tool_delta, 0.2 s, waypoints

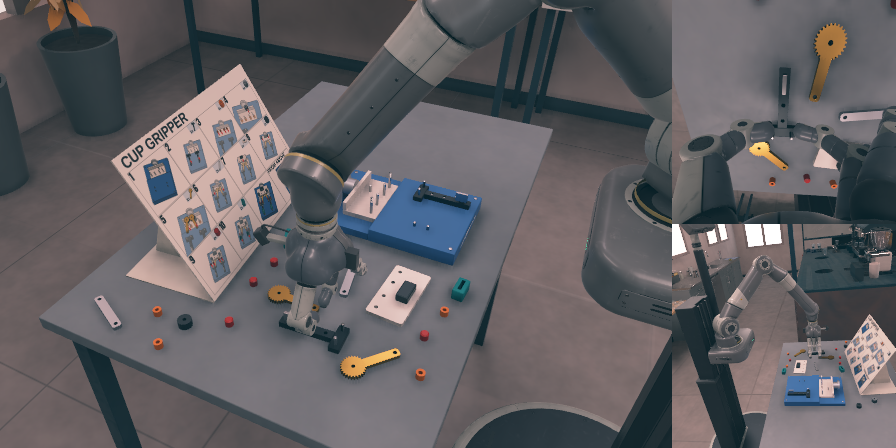R -26 695 659, 0 100 0, 39 0 92, 23, tips 0 -24 158, 30 124 157, 0 22 161, -30 119 162. Base. Camera 750, 0 61 79, 100 0 0

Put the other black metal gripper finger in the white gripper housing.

R500500505500500500500t500500501i500500500m500500500r500505496
